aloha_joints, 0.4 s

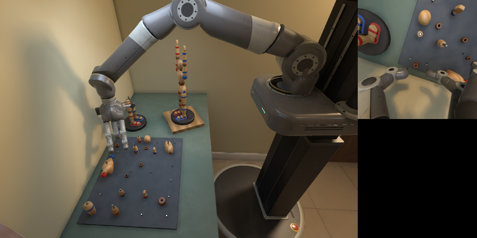R joints 10 64 13 67 -29 58 -118, 758 -34 103, 3 1 -100, -29 96 1, 37, tips 0 -32 158, 30 125 157, 0 29 160, -30 125 156. Torso joints 821. Base. Camera 432 596 692, 4 -77 -63, -100 -2 -4
[0.176, 1.109, 0.219, 1.161, -0.508, 1.016, -2.060, 0.24, 0.000, -0.032, 0.158, 0.030, 0.125, 0.157, 0.000, 0.029, 0.160, -0.030, 0.125, 0.156, 0.821, 0.000, 0.000, 0.000]

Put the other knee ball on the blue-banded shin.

[0.195, 1.227, 0.292, 1.017, -0.589, 1.048, -2.410, 0.24, 0.000, -0.032, 0.158, 0.030, 0.125, 0.157, 0.000, 0.029, 0.160, -0.030, 0.125, 0.156, 0.821, 0.000, 0.000, 0.000]
